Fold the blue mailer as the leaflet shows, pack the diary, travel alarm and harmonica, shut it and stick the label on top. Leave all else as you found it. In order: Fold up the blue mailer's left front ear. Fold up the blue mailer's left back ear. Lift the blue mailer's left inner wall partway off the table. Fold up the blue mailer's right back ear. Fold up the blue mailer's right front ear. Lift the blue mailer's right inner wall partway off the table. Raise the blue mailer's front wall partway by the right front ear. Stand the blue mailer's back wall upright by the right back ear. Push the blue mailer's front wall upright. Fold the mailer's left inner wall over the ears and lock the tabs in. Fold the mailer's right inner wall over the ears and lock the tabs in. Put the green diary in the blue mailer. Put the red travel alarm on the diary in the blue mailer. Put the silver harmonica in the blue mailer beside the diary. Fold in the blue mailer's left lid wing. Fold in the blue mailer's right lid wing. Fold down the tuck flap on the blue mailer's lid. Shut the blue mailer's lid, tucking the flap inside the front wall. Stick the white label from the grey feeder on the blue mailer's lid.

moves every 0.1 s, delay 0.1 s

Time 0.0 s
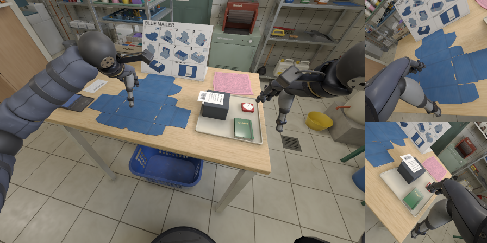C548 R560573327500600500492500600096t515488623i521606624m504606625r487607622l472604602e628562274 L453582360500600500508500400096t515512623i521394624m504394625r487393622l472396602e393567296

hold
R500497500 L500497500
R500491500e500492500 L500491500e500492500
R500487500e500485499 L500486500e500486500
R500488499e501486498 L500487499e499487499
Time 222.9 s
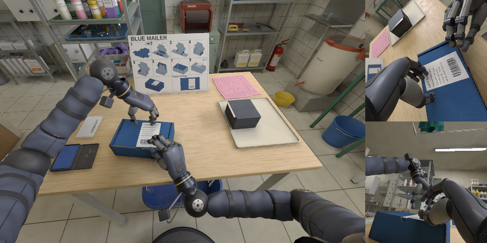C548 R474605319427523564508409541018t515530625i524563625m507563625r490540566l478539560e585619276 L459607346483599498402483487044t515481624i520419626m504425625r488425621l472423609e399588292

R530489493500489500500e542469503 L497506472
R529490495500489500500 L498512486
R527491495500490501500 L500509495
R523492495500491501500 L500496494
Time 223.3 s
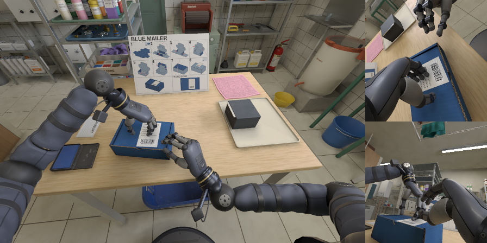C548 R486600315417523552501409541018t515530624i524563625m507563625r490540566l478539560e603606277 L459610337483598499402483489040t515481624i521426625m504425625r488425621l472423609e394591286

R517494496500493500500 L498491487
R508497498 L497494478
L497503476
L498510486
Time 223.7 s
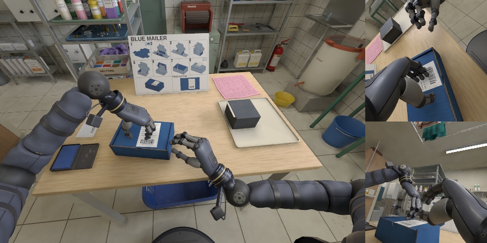C548 R492598314414523545498409542018t515530624i524563625m507563625r490540566l478539560e612598275 L458608330482598499402482489041t515481624i521425625m504425625r488425621l472423609e391591284

R500500500 L500506496
L500488500
L497472501501500499500
L488467502503499498500
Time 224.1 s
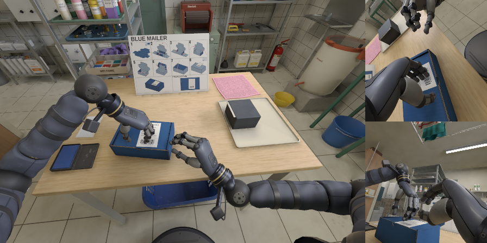C548 R492598314414523545498409542018t515530624i524563625m507563625r490540566l478539560e612598275 L457606327483598499402483489041t515481624i521425625m504425625r488425621l472423609e390592282

L473470504505497497500
L453474508508494494500
L437476511512492492500
L428478511514491491500
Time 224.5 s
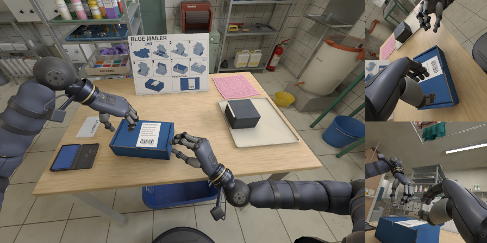C548 R492598314414522545498409542018t515530624i524563625m507563625r490540566l478539560e612598275 L443593330489599508402491481041t515481624i521425625m504425625r488425621l472423609e382586278

L429480511513491492500
L438483510512492493500
L454488508509493495500
L476494505
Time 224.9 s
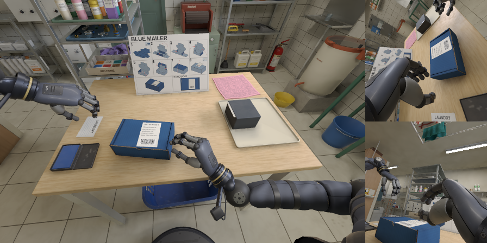C548 R492598314414523545498409542018t515530624i524563625m507563625r490540566l478539560e612598275 L415585336499597526405507469041t515481624i521425625m504425625r488425621l472423609e369581259

L494499502501499500500
hold
hold
hold
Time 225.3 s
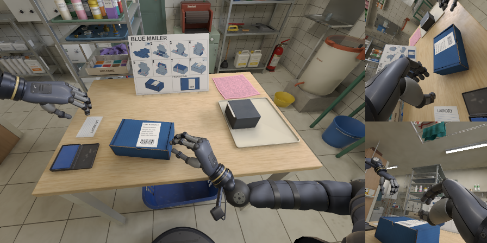C548 R492598314414522545498409542018t515530624i524563625m507563625r490540566l478539560e612598275 L412584337499596528406509467041t515481624i521425625m504425625r488425621l472423609e367580255

hold
R500499499
R500499498 L500500500
hold
hold
